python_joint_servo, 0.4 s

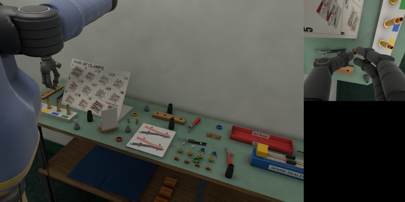R joints 94 24 -116 99 -69 -5 11, 757 -105 132, 5 -9 -99, -89 45 -9, 0, tips 0 -12 176, 15 12 178, -15 8 177. Torso joints 843. Base. Camera -735 -443 863, 85 -16 -49, -16 -99 6
arm.servo_j([1.643, 0.421, -2.026, 1.729, -1.212, -0.081, 0.193])
arm.gripper.move(0.000)
arm.move_thumb(0.000, -0.012, 0.176)
arm.move_index(0.015, 0.012, 0.178)
arm.move_middle(-0.015, 0.008, 0.177)
torso.move(0.843)
base.move(0.000, 0.000, 0.000)

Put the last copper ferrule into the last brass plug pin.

arm.servo_j([1.693, 0.523, -2.052, 2.048, -1.280, -0.221, 0.454])
arm.move_thumb(0.000, -0.008, 0.175)
arm.move_index(0.015, 0.005, 0.176)
torso.move(0.841)
